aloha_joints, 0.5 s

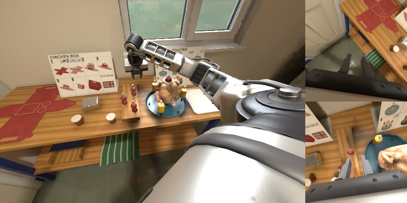R joints 63 46 -52 90 -131 95 60, 564 -322 228, 37 -19 -91, -48 -87 -1, 30. L joints 74 79 -66 117 -110 78 46, 466 371 284, 50 7 -86, 14 -99 0, 30. Torso joints 476. Base. Head -40 45. Camera 103 -52 552, 54 -45 -71, -64 -77 0
[1.299, 1.383, -1.148, 2.038, -1.920, 1.356, 0.798, 0.27, 1.095, 0.802, -0.905, 1.575, -2.289, 1.656, 1.047, 0.28, 0.476, 0.000, 0.000, 0.000, -0.695, 0.785]

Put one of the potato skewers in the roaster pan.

[1.298, 1.384, -1.149, 2.038, -1.919, 1.355, 0.797, 0.27, 1.137, 0.609, -0.960, 1.281, -2.380, 1.616, 1.118, 0.28, 0.476, 0.000, 0.000, 0.000, -0.694, 0.785]
